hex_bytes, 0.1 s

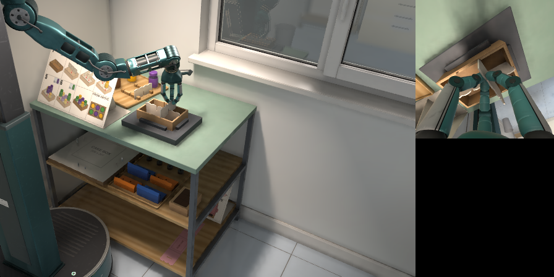R -106 877 1581, 1 100 -8, 2 -8 -100, 0, tips 0 -7 152, 9 5 153, -6 3 152. Base. Camera 1795, 4 56 83, 100 -6 0

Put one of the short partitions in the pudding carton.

8027F381F800800800F59800800800800800800800800800800800800
